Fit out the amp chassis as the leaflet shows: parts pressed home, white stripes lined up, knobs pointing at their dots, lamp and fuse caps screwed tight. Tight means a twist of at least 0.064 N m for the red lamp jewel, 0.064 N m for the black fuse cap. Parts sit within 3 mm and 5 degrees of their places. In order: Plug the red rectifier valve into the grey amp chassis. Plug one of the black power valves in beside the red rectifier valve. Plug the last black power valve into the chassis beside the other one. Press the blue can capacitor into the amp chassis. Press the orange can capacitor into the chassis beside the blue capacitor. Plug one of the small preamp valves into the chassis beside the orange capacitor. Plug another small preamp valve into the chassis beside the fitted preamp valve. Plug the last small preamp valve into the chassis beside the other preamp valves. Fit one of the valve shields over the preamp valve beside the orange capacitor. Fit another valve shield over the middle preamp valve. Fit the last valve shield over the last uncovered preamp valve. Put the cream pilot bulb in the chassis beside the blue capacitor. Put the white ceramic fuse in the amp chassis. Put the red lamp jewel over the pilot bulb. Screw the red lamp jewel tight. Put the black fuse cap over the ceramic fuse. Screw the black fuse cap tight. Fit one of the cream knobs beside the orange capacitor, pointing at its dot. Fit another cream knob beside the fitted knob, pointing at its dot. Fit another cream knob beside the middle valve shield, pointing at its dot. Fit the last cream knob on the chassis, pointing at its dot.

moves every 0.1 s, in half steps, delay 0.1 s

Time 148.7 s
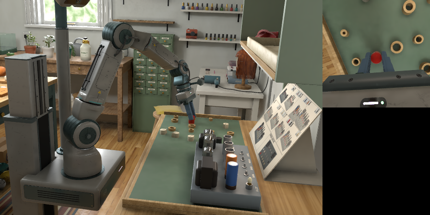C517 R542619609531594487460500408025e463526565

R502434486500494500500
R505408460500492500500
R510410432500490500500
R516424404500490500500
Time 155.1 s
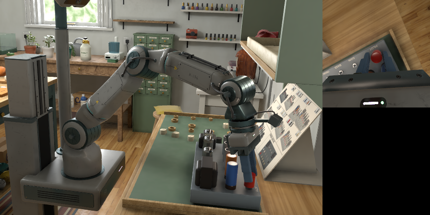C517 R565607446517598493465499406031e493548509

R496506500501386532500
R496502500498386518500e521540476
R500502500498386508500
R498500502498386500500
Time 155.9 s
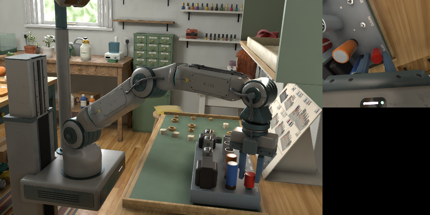C517 R564608446500600501596500471031e495556500

R500498500498386498500
R502500500498386498500
R500500500498392500497
R500500502500430500500
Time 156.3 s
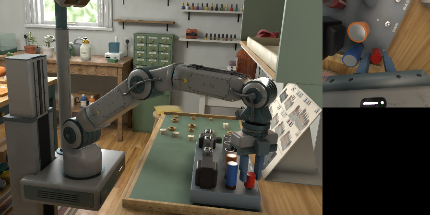C517 R564608446500600500587500549030e493555497

R500500500500472500497
hold
R500500500500500500497
hold
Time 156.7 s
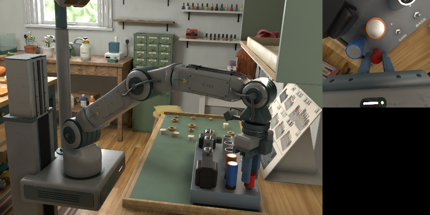C517 R564608446500600500574500567026e493555497

R500500500500506500500
R500500500500528500500
R500500500500556500500
R500500500502586500500
R500500500502608500500
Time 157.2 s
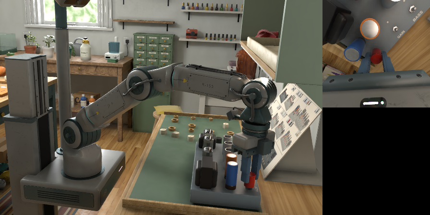C517 R564608446500600500589500545026e493555498

R500500500502616500500
R500500500500618500500
R500500500500618500500
R500500500502618500500
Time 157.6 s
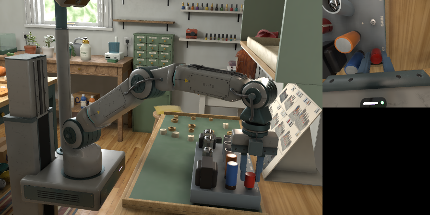C517 R565608446500600500594500465026e495555500

R498500500502618500500e514504516
R498500500502618500500
R498500500500618502500
R498500500502618502500
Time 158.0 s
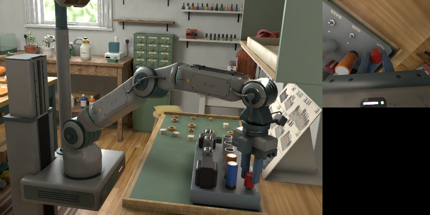C517 R565608446501600500536500407026e498556503

R498500500502620502500
R498500502502618500500
R498500502502618500500
R498500502502618500500
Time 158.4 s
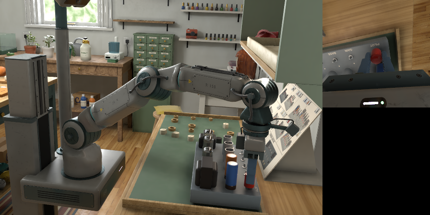C517 R565608445500600500455500411026e499557505

R498500502502618500500
R498500502502618500500
R498500502502618500500
R498500502502618500500
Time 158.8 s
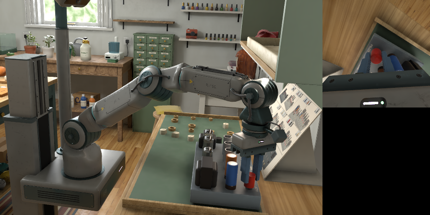C517 R565608445500600500403500475026e501558507

R498500502502618500500
R500500502502618500500e514510512
R500500502502618500500
R500500502502618500500
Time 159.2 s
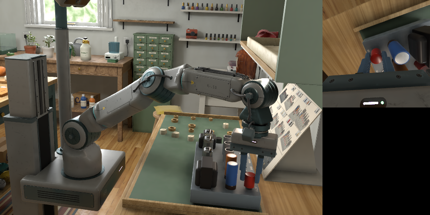C517 R564608445500600500417500555026e504560508

R500500502502618500500
R500500502500618500500
R500500502500618500500
R500500500502618500500
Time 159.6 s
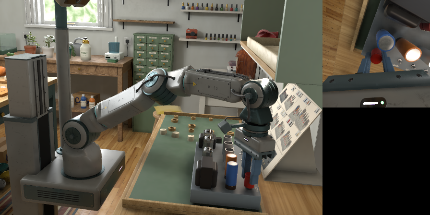C517 R564608446500600500486500599026e505561510

R500500500502618500500
R500500500500610500500
R500500500500572500500
hold
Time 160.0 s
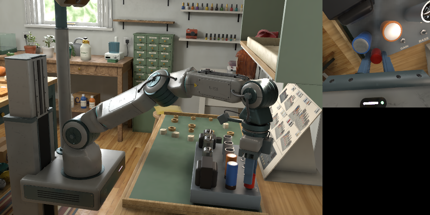C517 R564608446500600500560500580026e506562511

hold
R500500500500500500500
hold
hold
R500500500500500500505
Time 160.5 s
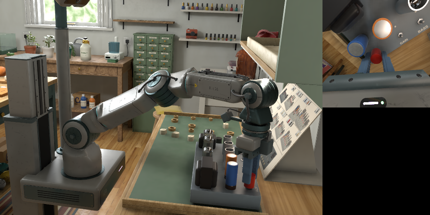C517 R564608446500600500565500576026e506562511

hold
hold
hold
R500500500500496500500
R500500500500472500500e502504502
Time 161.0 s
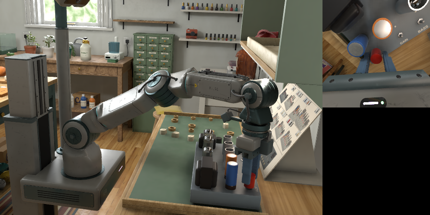C517 R564608446500600500565500576031e506562511

R500500500500442500500
R500500500500412500500
R500500500500394500500
R500500500500384498500
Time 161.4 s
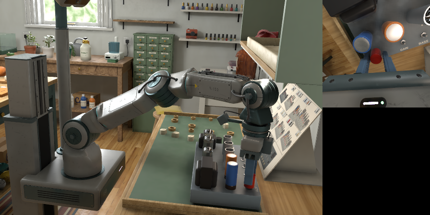C517 R564608446500600500523500597031e506562510

R500498500500382498500
R498498500498382500500
R500500500498382500500
R500500500500382500500
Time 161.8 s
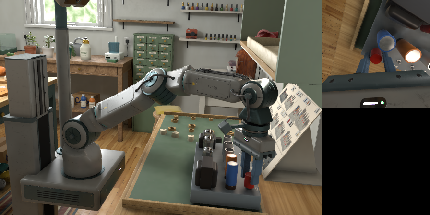C517 R564608446500600500444500583031e504560509

R500498500500382500500
R500500500498382500500e494496496
R500500502498382500500
R500500500500382500500
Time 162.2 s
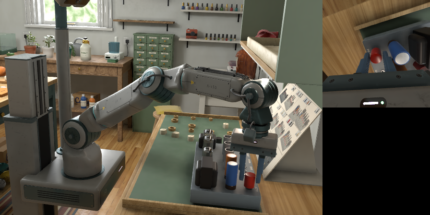C517 R564608446500600500401500513031e502558507

R500498500500382500500
R500500500500382500500
R500500500498382500500
R500500500498382500500
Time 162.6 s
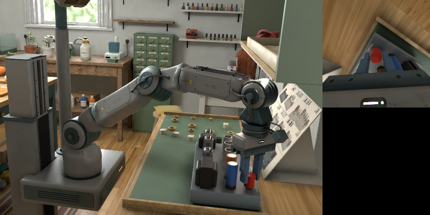C517 R565608446500600501424500435031e500557505

R498500500500382500500
R500500500500382500500
R500500500498382500500
R500498502498382500500
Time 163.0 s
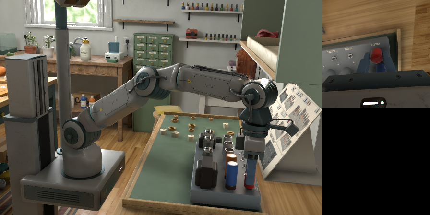C517 R564608446500600501498501400031e497556503

R500498500500382500500e494498494
R500500498500382500500
R500502500498382500500
R500500500498382500500
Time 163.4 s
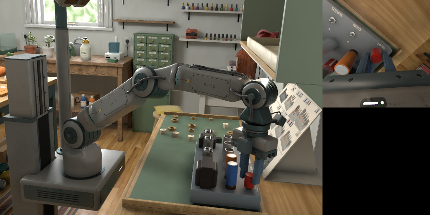C517 R565608446500600500573500432031e496556501

R500500500500382500500
R500500500500382500500
R500500500500382500500
R500498500498382500500
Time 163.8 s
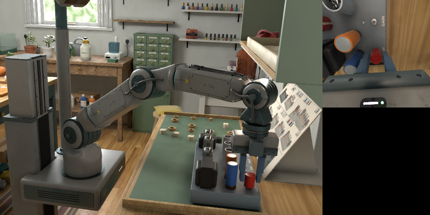C517 R564608446500600500600500510031e494556498

R500500500498390500497
R500498502500430500500
R500500500500472500497
hold
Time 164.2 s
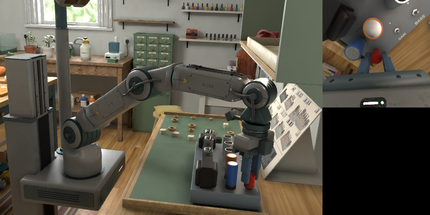C517 R564608446500600500575500566027e493555497

R502502500500500498497
hold
R502502500500506500500
R500502500500528500500
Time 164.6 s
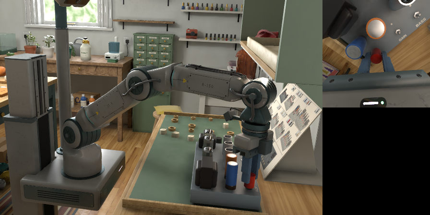C517 R564608446500600500575500567026e493555497

R500502500502556500500
R500502500502588500500
R500502500500608500500
R500502500500618500500
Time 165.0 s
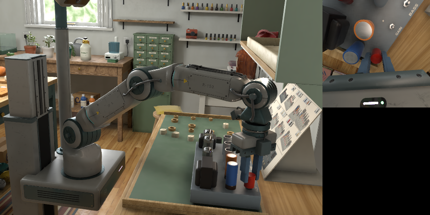C517 R564608446500600500596500526026e494555498

R500502500502618500500e512504516
R500502500502618500500
R500502500500618500500
R498502500500618500500
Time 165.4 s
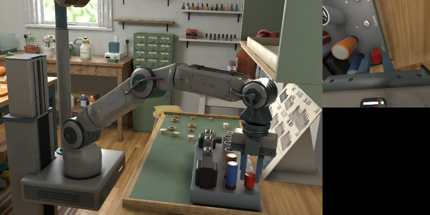C517 R565608446500600500584500446026e496556501

R498502500502618500500
R498502500502618500500
R498502500502618500500
R498502500502618502500
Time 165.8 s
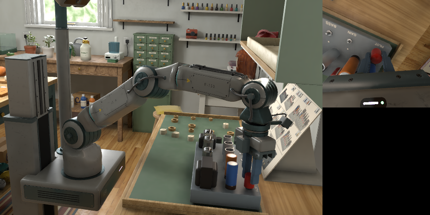C517 R565608446501600500516500401026e498556503

R498502502502618502500
R498502502502618500500
R498502502502618500500
R498502502502618500500
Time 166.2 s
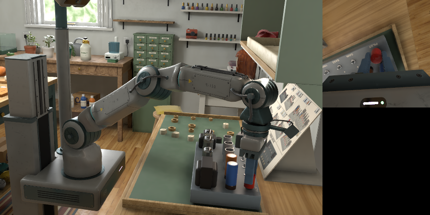C517 R565608445500600500437500422026e500557505

R498502502502620500500e514508514
R498502502502620500500
R498502502502618500500
R498502502502618500500
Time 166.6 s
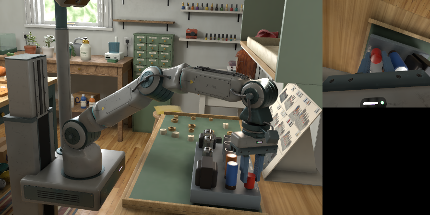C517 R564608445500600500400500496026e502559507

R498502502502618500500
R500502502502618500500
R500502502502618500500
R500502502502618500500
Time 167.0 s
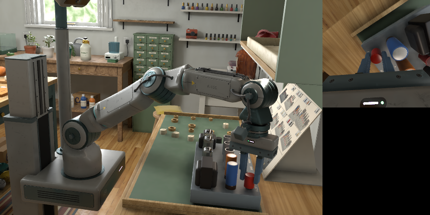C517 R564608445500600500430500572026e504560509

R500502502502618500500
R500502502502618500500
R500502502502618500500e512512512
R500502502502618500500
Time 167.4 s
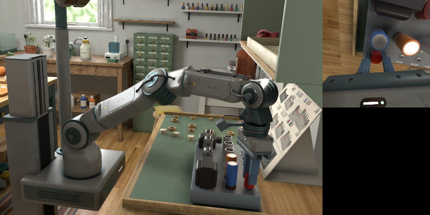C517 R564608446500600500507500600026e506562510

R500502502502610500500
R500502500500572500500
hold
R500502500
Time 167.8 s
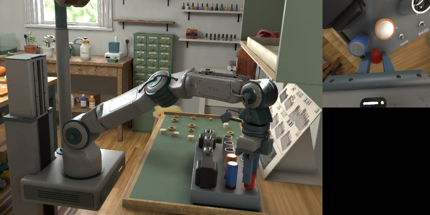C517 R564608446500600500565500576026e507563511

hold
R500502500500500500505
hold
hold
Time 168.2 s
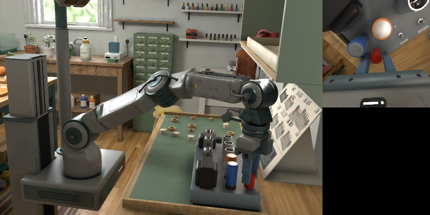C517 R564609446500600500565500576031e507563512

hold
R500500500500494500500
R500500500500472500500
R500500500500444500500
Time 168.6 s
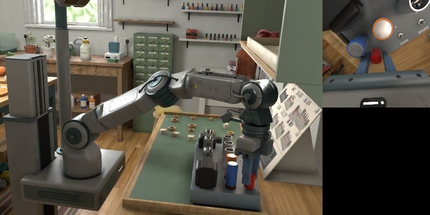C517 R564609446500600500559500581031e507563511

R500498500500414500500
R500498500500392500500
R500498500500384500500
R498500500500382500500
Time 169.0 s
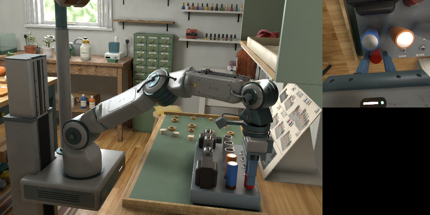C517 R564608446500600500493499600031e505561510

R500500500498382500500
R500500500498382498500e496492498
R500498500500382500500
R500500500500382500500
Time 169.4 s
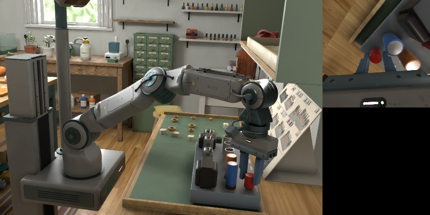C517 R564609446500600500421500561031e504560509

R500500500500382500500
R500500500500382500500
R500500500498382500500
R500500500498382500500
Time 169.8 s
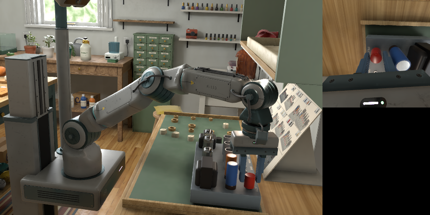C517 R565609446500600500402500482031e501558507

R498498502498382500500
R500500500500382500500
R500500500500382500500
R500500498500382500500
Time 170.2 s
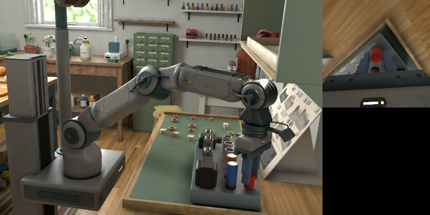C517 R564609446500600500448500414031e499557504

R500500500498382500500
R500500500498382500500e494496496
R500498502500382500500
R500500500500382500500
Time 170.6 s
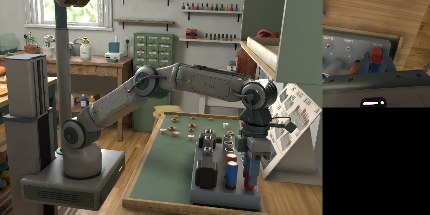C517 R564608446500600500529500404031e498556503

R500500498498382500500
R500498500498382500500
R500500502500382500500
R500502500500382500500
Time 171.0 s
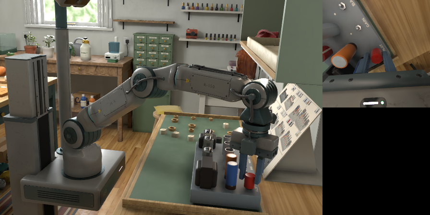C517 R564609446500600500591500458031e495556500

R500500500500382500500
R500498500498382500500
R500500500498382500500
R500500500500390498496
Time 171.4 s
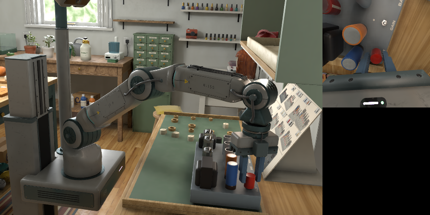C517 R564609446500600500592500540031e494555498

R500500500500428500500
R500500498500472500496
R500500502
R500500502500500500496
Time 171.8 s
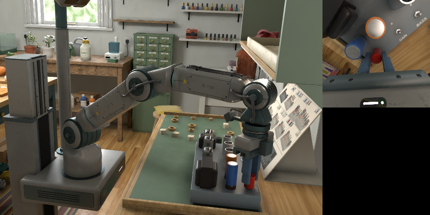C517 R564609446500600500575500567026e493556497

R500500502500500500500
R500500502500506500500
R500500502502530500500
R500500500502560500500
